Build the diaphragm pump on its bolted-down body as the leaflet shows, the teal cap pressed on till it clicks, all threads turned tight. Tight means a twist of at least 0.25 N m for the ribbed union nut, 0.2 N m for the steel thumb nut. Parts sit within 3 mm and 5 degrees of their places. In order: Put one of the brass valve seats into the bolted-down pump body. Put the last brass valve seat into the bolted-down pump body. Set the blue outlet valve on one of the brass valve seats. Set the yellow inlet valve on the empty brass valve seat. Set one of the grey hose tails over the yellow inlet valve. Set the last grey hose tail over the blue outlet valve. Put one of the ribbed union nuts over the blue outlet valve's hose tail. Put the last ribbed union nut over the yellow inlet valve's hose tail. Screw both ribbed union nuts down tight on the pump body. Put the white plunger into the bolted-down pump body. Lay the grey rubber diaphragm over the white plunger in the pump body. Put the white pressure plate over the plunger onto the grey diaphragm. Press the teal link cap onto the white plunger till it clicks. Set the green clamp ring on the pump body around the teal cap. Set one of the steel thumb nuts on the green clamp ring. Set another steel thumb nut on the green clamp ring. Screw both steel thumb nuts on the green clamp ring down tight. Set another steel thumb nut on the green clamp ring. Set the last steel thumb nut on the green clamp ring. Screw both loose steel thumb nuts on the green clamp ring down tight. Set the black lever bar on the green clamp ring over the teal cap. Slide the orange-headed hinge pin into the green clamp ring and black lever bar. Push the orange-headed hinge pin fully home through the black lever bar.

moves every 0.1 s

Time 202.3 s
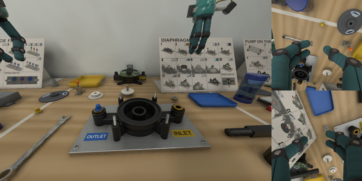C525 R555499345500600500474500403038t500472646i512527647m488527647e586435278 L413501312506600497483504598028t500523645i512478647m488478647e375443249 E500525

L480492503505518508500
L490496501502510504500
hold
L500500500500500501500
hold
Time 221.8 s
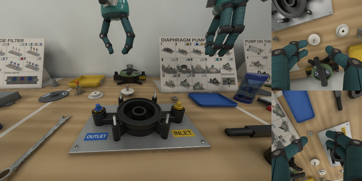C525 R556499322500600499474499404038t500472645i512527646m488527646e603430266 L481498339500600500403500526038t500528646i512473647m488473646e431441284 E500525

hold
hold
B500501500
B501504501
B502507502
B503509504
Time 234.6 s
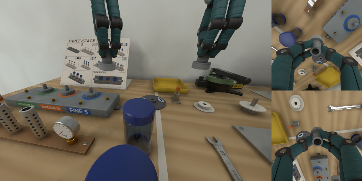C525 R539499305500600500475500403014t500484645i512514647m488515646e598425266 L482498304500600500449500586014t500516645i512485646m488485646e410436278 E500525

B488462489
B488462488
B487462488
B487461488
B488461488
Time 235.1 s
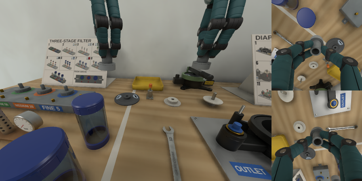C525 R539499305500600500475500403014t500484645i512514647m488515646e597425267 L482498304500600500449500586014t500516645i512485646m488485646e410436278 E500525

B488461488
B488461488
B488462488
B488463489
B488464489
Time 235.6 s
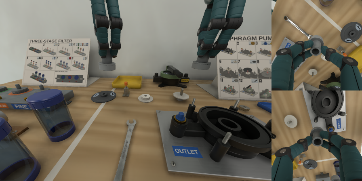C525 R539499305500600500475500403014t500484645i512514647m488515646e597425266 L482498304500600500449500586014t500516645i512485646m488485646e410436278 E500525

B489466489
B489467490
B490468491
B491469491
B491471491
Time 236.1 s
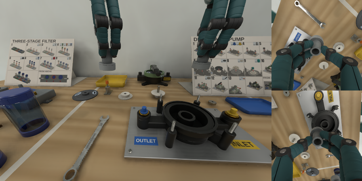C525 R539499305500600500475500403014t500484645i512514647m488515646e600425265 L482498304500600500449500586014t500516645i512485646m488485646e412436277 E500525

B491473492
B492476493
B493478493
B494481494
B495483495
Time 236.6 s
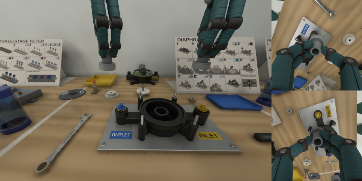C525 R539499305500600500475500403014t500484645i512514647m488515646e599425266 L482498304500600500449500586014t500516645i512485646m488485646e411436278 E500525

B496485495
B496488496
B497491497
B498493498
B499496499
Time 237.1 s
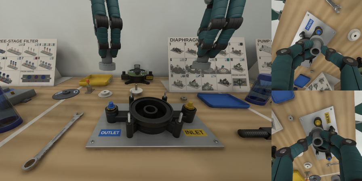C525 R539499305500600500475500403014t500484645i512514647m488515646e600425266 L482498304500600500449500586014t500516645i512485646m488485646e412436277 E500525

hold
hold
R499515499501500500500 L497515501501500498500
R499530497502499500500 L495530502502500496500
R499538497502499501500 L494538503502499496500
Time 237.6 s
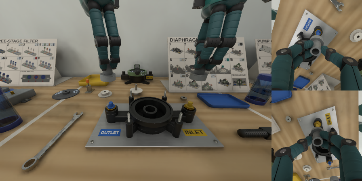C525 R539508304500600502476501403014t500484645i512514647m488515646e600427267 L480507305503600502449500586014t500516645i512485646m488485646e410439278 E500525

R499538498502499501500 L494538503503499496500
R500534499 L495533501502500496500
R500525499 L497524501502500496500
R500513499 L499513501
hold
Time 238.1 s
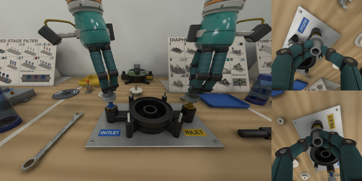C525 R539521304499600503477503403014t500484645i512514647m488515646e600434270 L479520306509599505449500586014t500516645i512485646m488485646e405447278 E500525

hold
hold
R501502501499500500500 L500502499499500500500
R501504502497500499500 L501504499498500501500
R501505501497500499500 L501505500498500501500
R501505501 L500505500
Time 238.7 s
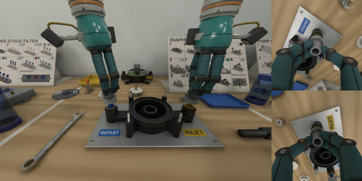C525 R539522304500600500477500403014t500484645i512514647m488515646e599435271 L479522305508600503449501586014t500516645i512485646m488485646e406448279 E500525

R501505501499500500500e498499501 L500505499499500500500
R500505500 L500505499
R499505500 L500505500
R500505499 L500505501
R500505500 L500505501
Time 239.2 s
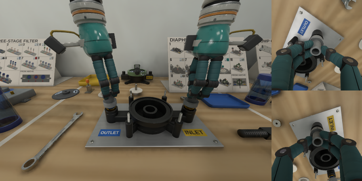C525 R540525304500600499477499403014t500484645i512514647m488515646e598436272 L479525305508600502449502586014t500516645i512485646m488485646e406450279 E500525

R500505500 L500505500
R500505500 L500506500
R500505500 L500506500
R500506500 L500505500
R501505500 L500504499
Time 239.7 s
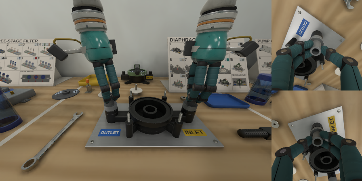C525 R540528304500600499477499403014t500484645i512514647m488515646e598437273 L479528305508600502449502586014t500516645i512485646m488485646e406452279 E500525

L500503499
R500500500t500508498m500494498 L500500500
Ri500492497
hold
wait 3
R501500500500501500500t500504499i500496499m500497499 L500500500t500495499i500504499m500504499
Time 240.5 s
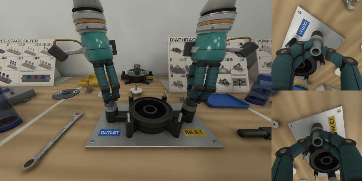C525 R540528304500600499477499403014t500484645i512514647m488514646e598437273 L479528305508600502449502586014t500516645i512485646m488485646e406452280 E500525

Rt500499500i500499500m500499500 L500500500500501500500t500501500i500501500m500501500
Rt500498500i500502500m500502500 Lt500501500i500498500m500498500
Rt500497500i500503500m500503500 L500500500500500500500t500503500i500497500m500497500
Rt500497500i500504500m500504500 Lt500503500i500496500m500496500
R500498500t500493500i500509500m500508500 L500497500t500506500i500493500m500493500
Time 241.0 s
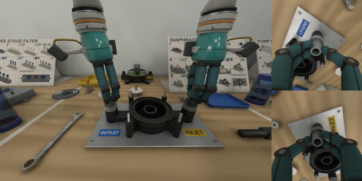C525 R540528304500600499476499403020t500480646i512517647m488517646e598437273 L479528305508600502449502586020t500519645i512482647m488482646e406452279 E500525

R500484499t500495500m500506500 L500484500
R500467499t500498499i500504499m500503500 L499469501i500497500m500497500
R500453500500499500500t500492499i500509499m500509500 L491459503500498500500t500510500i500490500m500490500
R503448500500498500500t500484500i500516500m500516500 L480459506499496501500t500517500i500483500m500483500
R518454501500497499500t500483500i500517500m500518500 L465471512499496502500t500517500i500483500m500483500
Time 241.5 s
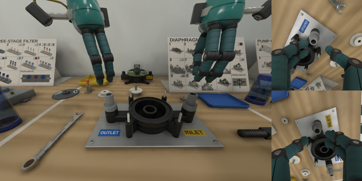C525 R540509304500600499477499403041t500470645i512529647m488528647e601430268 L475511307507600502447502585042t500530646i512471647m488471647e402444276 E500525

R536467502500496499500 L452485516499496502500i500488500m500488500
R549482503500496500500e530498471 L447492518499496501500
R557493503500496500500 L445493519500496501500
R560498503500496499500 L445494518500495502500
R559500502500496499500 L446494518499495502500e482498483
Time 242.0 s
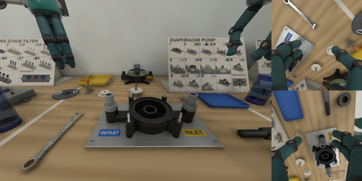C525 R563500305500600500484500401065t500458645i512540647m488541646e617430252 L449505315505600502441502581065t500541645i512460647m488460647e388443265 E500525

R559500502500496499500 L445494518499495502500e484499484
R559499503500497499500 L445494518500496502500e487500486
R559498503500497499500 L445494518500496502500
R559499503500496499500 L445494519500495502500
R559500502500496499500 L447495518499495502500
